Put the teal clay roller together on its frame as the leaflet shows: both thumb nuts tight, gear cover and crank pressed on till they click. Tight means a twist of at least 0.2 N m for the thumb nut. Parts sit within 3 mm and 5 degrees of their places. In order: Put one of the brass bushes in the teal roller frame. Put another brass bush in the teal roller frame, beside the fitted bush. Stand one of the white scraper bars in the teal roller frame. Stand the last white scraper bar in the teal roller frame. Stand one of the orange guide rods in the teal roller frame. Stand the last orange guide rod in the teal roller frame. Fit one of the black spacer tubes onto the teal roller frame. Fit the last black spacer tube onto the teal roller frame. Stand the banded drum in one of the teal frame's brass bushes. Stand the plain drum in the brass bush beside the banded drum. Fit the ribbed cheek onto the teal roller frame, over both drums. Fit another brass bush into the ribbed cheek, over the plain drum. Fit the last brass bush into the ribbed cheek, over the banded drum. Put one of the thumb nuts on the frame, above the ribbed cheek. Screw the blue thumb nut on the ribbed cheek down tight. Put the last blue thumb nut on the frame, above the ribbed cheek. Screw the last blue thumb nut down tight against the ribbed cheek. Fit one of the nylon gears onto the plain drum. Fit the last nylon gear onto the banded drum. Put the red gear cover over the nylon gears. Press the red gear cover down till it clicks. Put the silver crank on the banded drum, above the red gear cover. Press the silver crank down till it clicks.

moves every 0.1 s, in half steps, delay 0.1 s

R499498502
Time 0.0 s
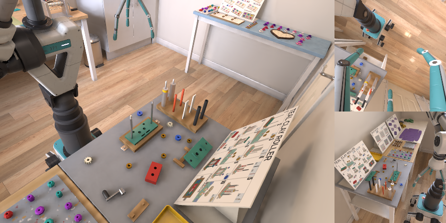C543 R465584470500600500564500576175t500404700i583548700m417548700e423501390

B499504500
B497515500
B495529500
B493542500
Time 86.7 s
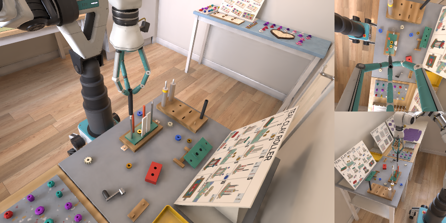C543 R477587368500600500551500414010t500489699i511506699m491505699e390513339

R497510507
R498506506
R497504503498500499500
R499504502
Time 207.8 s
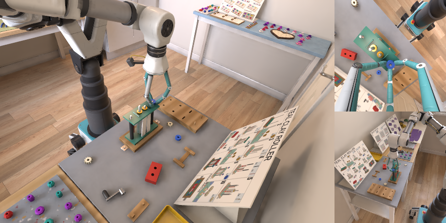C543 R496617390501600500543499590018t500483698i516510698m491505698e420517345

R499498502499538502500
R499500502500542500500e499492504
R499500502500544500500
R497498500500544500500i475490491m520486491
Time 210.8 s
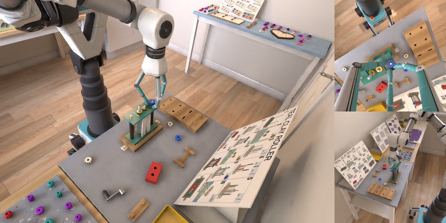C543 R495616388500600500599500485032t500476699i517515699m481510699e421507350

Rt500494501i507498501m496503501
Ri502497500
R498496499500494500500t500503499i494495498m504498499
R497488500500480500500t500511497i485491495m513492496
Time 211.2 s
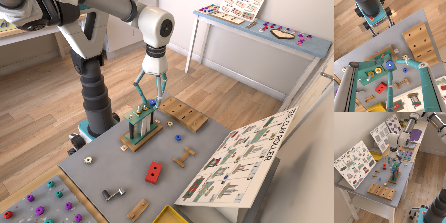C543 R495616389500600500599500485038t500472699i521512699m479512699e420507350

R499484502500460500500t500518495i479488493m521488493
R502486504500438500500t500498502i504502502m494504502
R501490506500422500500i506503502m488508504e497518487
R502492507498414499500t500492503i508502502m487509504e499518489
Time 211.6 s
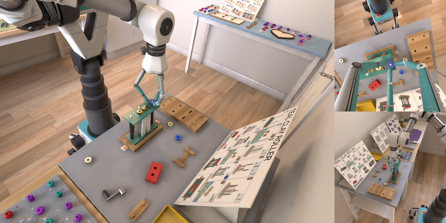C543 R495615389500600500597500523035t500475700i521512700m480512700e419510348

R504496508498412499500t500498500i504501500m496502500e500522487
R504498508500412500500i500500499e503526487
R502500507500412500500e502524488
R502498507500412500500i499500500
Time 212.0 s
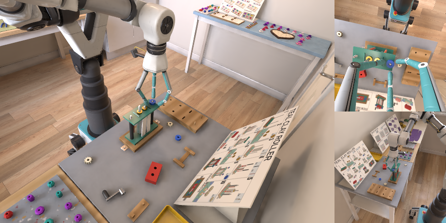C543 R496614389500600500577499564038t500475700i522513699m478513699e420513346

R501502506500418500500
R501510506500432500500
R502514504500450500500
hold
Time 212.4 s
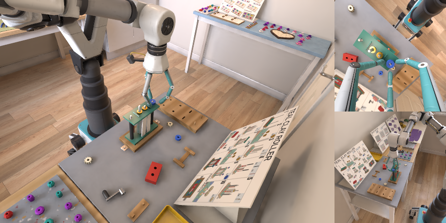C543 R496616390500600501543499590038t500475699i522513700m478513699e420517344

R500504503498488499500
hold
hold
hold
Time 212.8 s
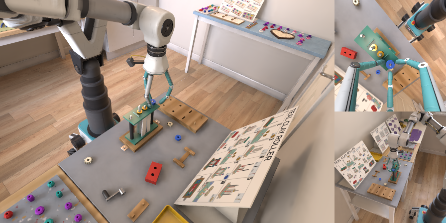C543 R496616390501600500538499592038t500475699i522513699m478513699e420518344

Rt500505500i496497500m504498500
hold
Rt500505500
Rt500505500i496498500m504498500
Ri496498500
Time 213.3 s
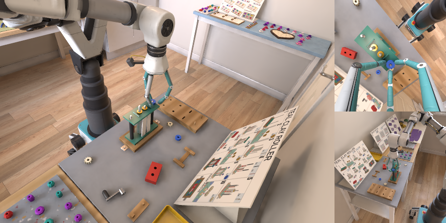C543 R496616390501600500538500592027t500481700i518511699m483510699e420518344

Rt500500501i501500500m503498500
Rt500499500i501500500m503498500
Rm503498501
Rm503498500
Rm504498500
Rt500501500i499500500m501499500
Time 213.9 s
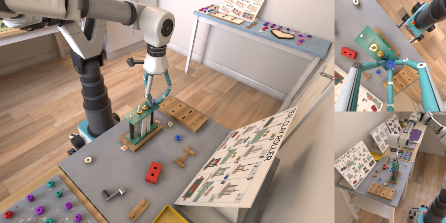C543 R496616390501600500538500592024t500481699i518511699m488508700e420518344

Rt500509498i489494497m511493496
Rt500518494i478488492m521487490
Rt500524491i472483487m529482485
R499500504500508500500m525485487
R497500503500522500500t500521492i474482488e502494504
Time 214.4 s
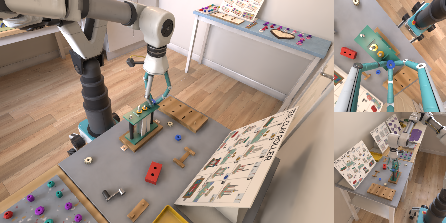C543 R496617390501600500540500592016t500484698i516510698m493506698e420518344

R497498503500536500500
R497498503500544500500m523485488
R496498502500546500500
R496498502500548500500i472485488m520484489
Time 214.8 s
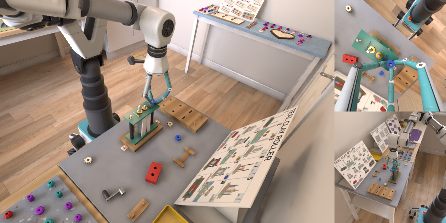C543 R497617389501600500561499579017t500484698i519508698m496507698e420516345

R495500503499548502500e497490503
R495500503499548502500i469487488m517482489
R493500505502548501500i467489488m515481490
R493498505500548500500e496488505
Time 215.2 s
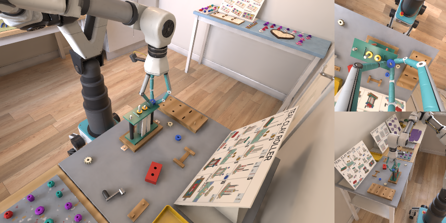C543 R497617388500600500580500560018t500484698i521506698m498508697e420515346

R493498505500550500500i466491488m513480491e498486506
R493498505500550500500e499486507
R496498505500550500500t501521493i465492488m513477490
R497500503500548500500t501521493i465492487m514474489
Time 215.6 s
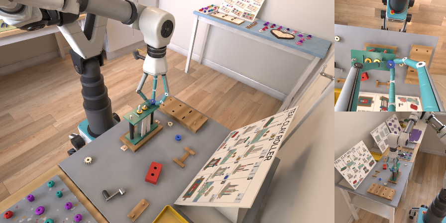C543 R496617388500600500592500539019t500484698i520505698m497510698e420512347

R497498503500548500500t501520493i465495488m513473489
R497498503500548500500t501520493i464497488m512471489
R497498503500542500500t501520493m511469489
R500498503500528500500t501520493i462498487m510468489
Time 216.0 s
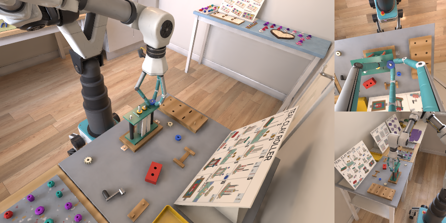C543 R495617388500600500599500513019t500484698i520504698m498511698e420511347

Rt501520492i462499487m509467488
Rt501521492i462500487m509466488
Rt502521493i462501487
Rt502521493
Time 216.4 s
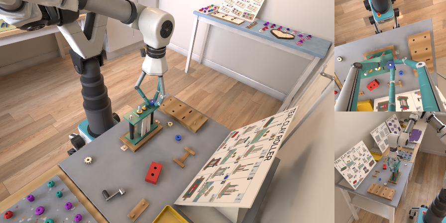C543 R495617388500600500600500508018t500483698i518507698m497510698e420511348

Rt501517494i471495490m510476491
Rt501507498i489498497m504492497
Rt500498500i524498507m501505500
Rt500496501i527500508m500512502
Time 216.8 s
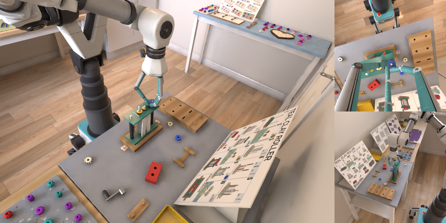C543 R495617387500600500600500507009t500484698i495508692m493499697e420511347

Rt500496501i527500508m499510502
Rt500497500i525501507m499507501
R497502513t500497500i528502507m501505500
Rt500499500i532503508m502505500
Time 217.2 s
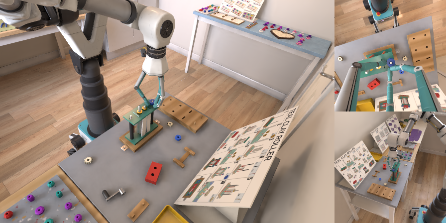C543 R496616387501600500600499506015t500479698i498508692m490507699e420510348

Rt500501500i537503508m503504499
Ri541503509m503504499
R497498507i515499502
R500474503i492498499e489490501
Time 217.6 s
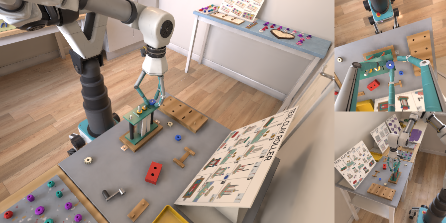C543 R495617389500600500600500507036t500480698i537511701m493512698e420511348

R502450501t500497501i492506499m488500502e485476509
R517442495500508500500i490503499e491476511
R533450488500518500500i493501500m490500501
R556480476499532502500
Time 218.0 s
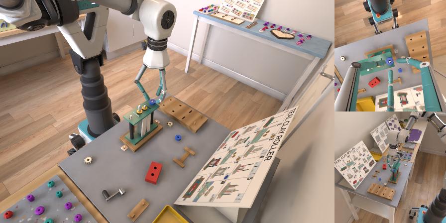C543 R498609388500600500600500503036t500477699i524514700m481512700e419507350

R574508470499540502500i499500500m499499500
R582540466499546502500i498499500m499500500
R585562466498546499500e567538516
R581584468498544499500e571548517
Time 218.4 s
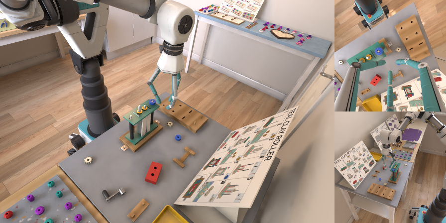C543 R513615381499600500597501474034t500477699i521512700m480512700e430511353

R574598470498540499500e570558516
R559614475498534499500m501500500e564568510
R546620481500526497500e558572508
R529608490500516497500
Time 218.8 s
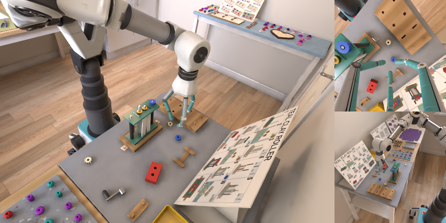C543 R523635376499600500590501456033t500477699i520512700m480512700e442521355

R514588496
R504554501
R500526503
R500506503498500499500
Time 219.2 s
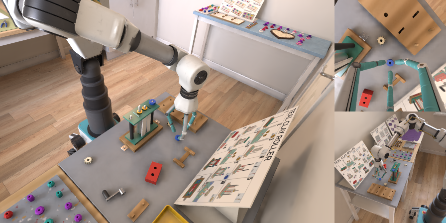C543 R524644376500600500589500454033t500477699i520512700m480512700e445528355

hold
hold
R497514503t500498500i502501500m498501500
R497528503498502499500
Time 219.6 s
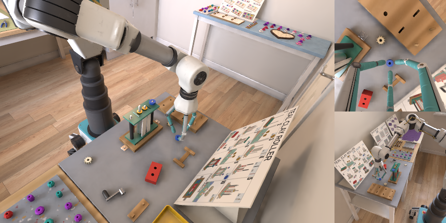C543 R524646376500600500589500454035t500476699i521512700m480512700e445529355

R496534502t500498500m498501500
R499526502
R499516502
hold
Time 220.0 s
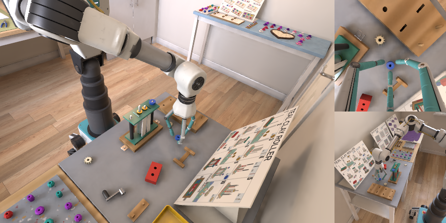C543 R524650376500600499589500453038t500475699i522513700m478513700e446531355

hold
R500498503
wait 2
Rt500504500i495497500m504497500
hold
Rt500504500i495497500m505497500
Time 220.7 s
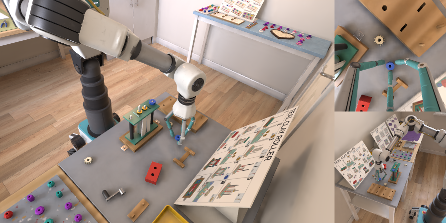C543 R524651376500600499589499453029t500478699i518510700m482510700e446532355

Rt500504500i495497500m505498500
Rt500504500i495497500m505498500
Rt500504500i495497500m505497500
Rt500501500i497498499m503498499
Rt500505498i492495497m508496497
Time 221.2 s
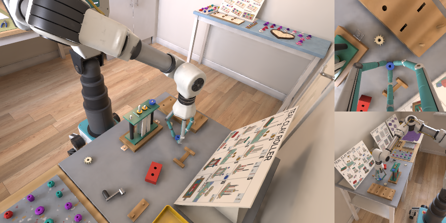C543 R524651376500600499589499454022t500481700i515508700m485508700e446532355

R499486502
R499462502i492496497e493478502
R490432497
R475408490
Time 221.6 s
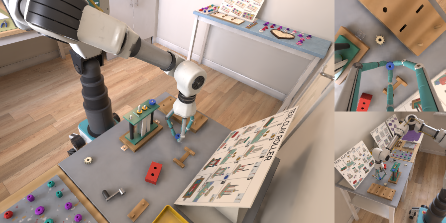C543 R524646375500600499589499454021t500482699i514508700m486508700e445528355

R456396477500502500500
R440398469e425440472
R427404466502504501500e414444469
R418412467e407446471
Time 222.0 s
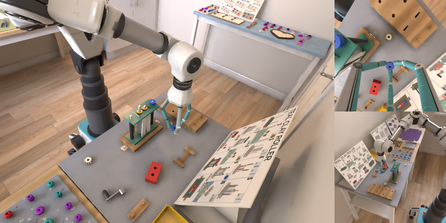C543 R513627370501600500588499452021t500482699i514508700m486508700e432517351

R410418471500504503500
R402424477500504503500
R398430489
R392436500499504502500
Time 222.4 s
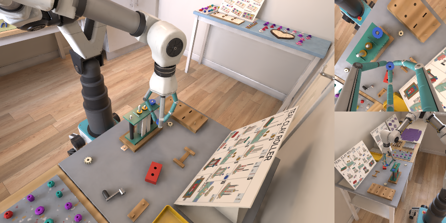C543 R498615366501600500587499451021t500482699i514508700m486508700e414509346

R392448510499504502500e395472487
R395462518502504501500e399478490
R415482519502504501500
R445504514
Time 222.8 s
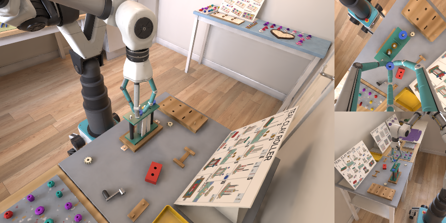C543 R480608367501600500586499449021t500482699i514508700m486508700e396505344

R472514509
hold
R498504506
hold
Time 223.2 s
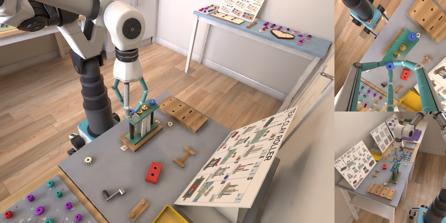C543 R477610368501600500585500448021t500482699i514508700m486508700e394505344

hold
hold
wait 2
R502498501
hold
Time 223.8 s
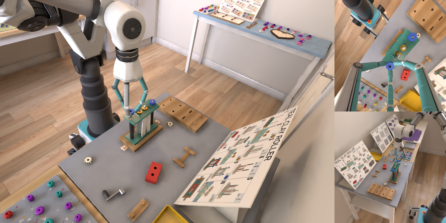C543 R477610368500600500585500448021t500482699i514508700m486508700e394505344

hold
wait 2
R499502502498500499500
R497508503e494520488
R497510503e491528482
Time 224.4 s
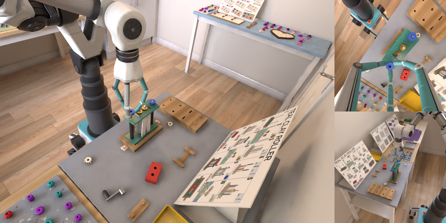C543 R477611368501600500585499448021t500482699i514508700m486508700e394506343

R499508502498500499500e491528482
R499504502e493522487
R499504504
R499504504
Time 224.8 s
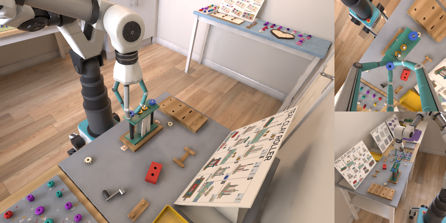C543 R477612368501600499585498448021t500482699i514508700m486508700e394510341

R500506503
hold
hold
hold
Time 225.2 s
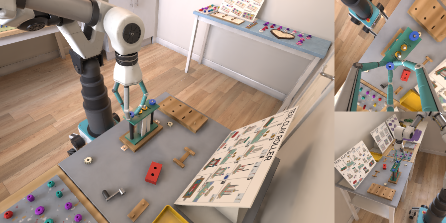C543 R477614368501600499586498448021t500482699i514508700m486508700e394510341

hold
R500504503t500508498i487494495m512493495
R500510503500508500500t500512496i482491492m517490493
R500510503500542500500i481490492
R499504502500580500500m518492493e504488508
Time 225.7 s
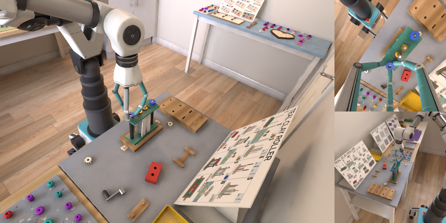C543 R477615368501600499581499442019t500483698i513508699m486507699e395511341

R499500502498608499500i482490493e502500501
R499498504500620500500
R500498503500624500500
R500498503500626500500
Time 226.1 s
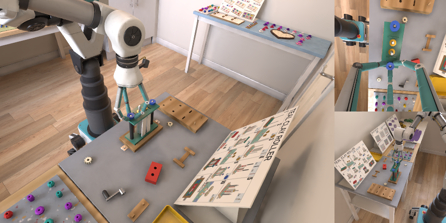C543 R477615368500600499528499404019t500483698i514508699m487507699e396509342

R500498503499626502500
R500498503500624500500e509478515
R500498503500624500500
R499498502500618500500
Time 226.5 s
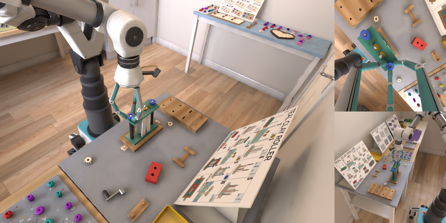C543 R477615368499600499455499411019t500483698i514508699m487507699e397505344

R499498502500584500500
hold
hold
hold
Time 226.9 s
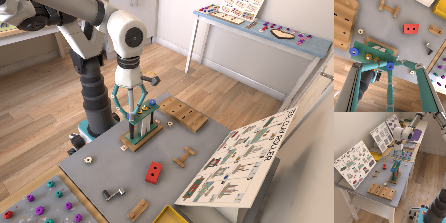C543 R476615368498600500426499433019t500482698i514507699m486507699e398503345

hold
Rt500509498i486492495m513495496
Rt500503499i495497498m505498498
Rt500499500i501500500m499500500
Rt500499500i501501500m499501500
Rt500499500i501501500m499501500
Rt500498500i502501500m499501500
Ri501501500m499501500
hold
R499498504499498502500i502502500m498502500
R501494506499486502500t500501500m498502500
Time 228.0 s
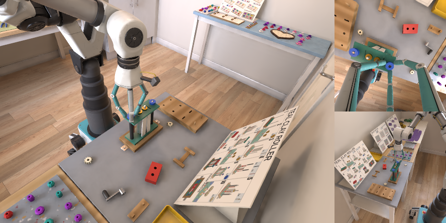C543 R476615368498600499426498433027t500478699i517510700m483509699e398503345

R502488504500466500500t500500501e495504496
R500488503501430498500m499501500e488514490
R499490502503396500500e485524483
R497492503502374501500e486532479
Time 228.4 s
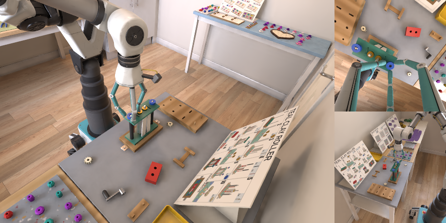C543 R477614368499600499446499416030t500478700i519511700m481511699e397505344

R500492503502364501500e488536477
R500496503501362498500e486536479
R500498503501362498500
R500500503501362498500
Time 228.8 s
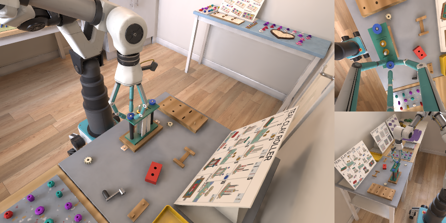C543 R477613368499600499533500406030t500478700i519511700m481511699e395510341

R500502503500366500500e491532482
R500504503500392500500
R499508504500424500500
R499506504500458500500
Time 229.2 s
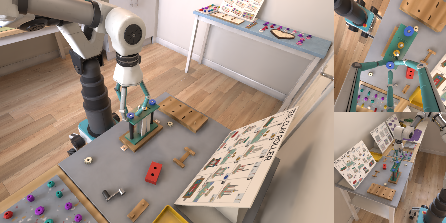C543 R477614368500600500582500443030t500478700i519511700m481511699e394515338

hold
hold
hold
R500498503
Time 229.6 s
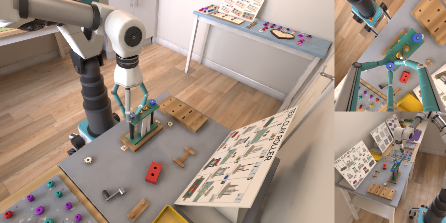C543 R477615368500600500589500454030t500478700i519511700m481511699e394516338

hold
Rt500506500i496497500m504498500
hold
Rt500506500i495497500m504497500
Rt500501500i499500500m504497500
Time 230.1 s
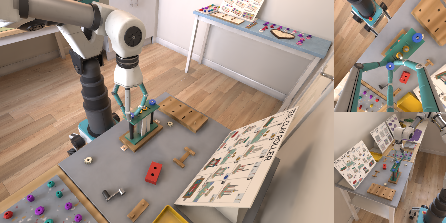C543 R477615368500600500589500454020t500484700i515509699m486509699e394516338

Rt500503499i497499499m502499499
Rt500509497i490494496m509495497
Rt500514495i484490494m514492494
hold
R500498503500524500500m513491495
R500496503500566500500e499490504
R500496503500606500500
R500498503500628500500e501476511
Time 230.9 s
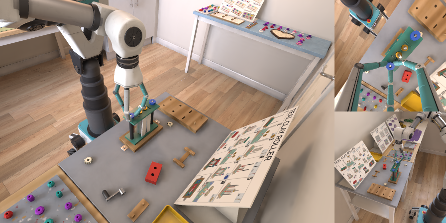C543 R477615368500600500576500435020t500484699i515508699m487509699e395514339

R500498503500634500500
R500496503500636500500e501474514
R500498503500636500500t500514495i483490493m514489494
R500498503500636500500t500516495i481488493m517488493e502470517
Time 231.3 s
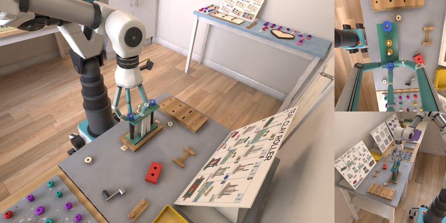C543 R477615368500600500507500400019t500484699i515508699m487509699e396510341

R500498503500622500500t500517494i479487491m519487492
R499496502500594500500t500512496i486491495m512490495
R500496503500570500500
R500496503500556500500
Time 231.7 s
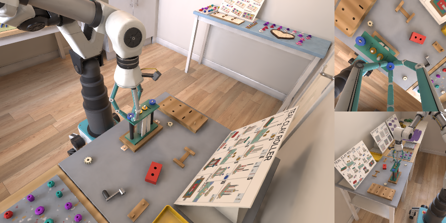C543 R477615368500600501444500417019t500484699i514508699m487509699e396506344

R501498506499552502500e514456530
R499498504499546502500e533408573
R500496503499532502500e532412572
R499496502498516499500i485490494m512489495
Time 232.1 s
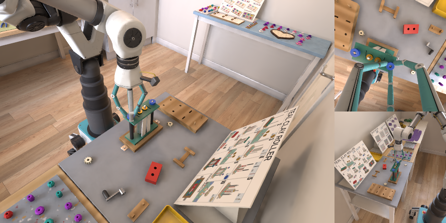C543 R477615368499600501422500438019t500484699i515508699m487509699e401494353

Rt500513496i483489493m513488494
Rt500514496m514488494
Rt500512496i485491494m512489495
Rt500511496i487492495m511491495
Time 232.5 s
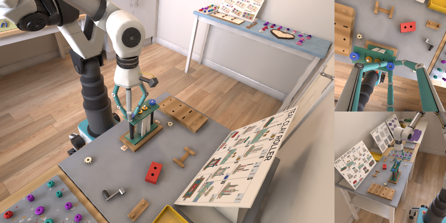C543 R477615368500600500419500441019t500484699i514508699m486509699e401492355

Rt500505498i494496498m505496498
Rt500500501i501500500m500501500
Rt500499500i501501500m499501500
Rt500499500i501501500m499501500
R500498503t500498499i501501500m498501500
Rt500497500i503502500m497501500
Ri502501500m498501500
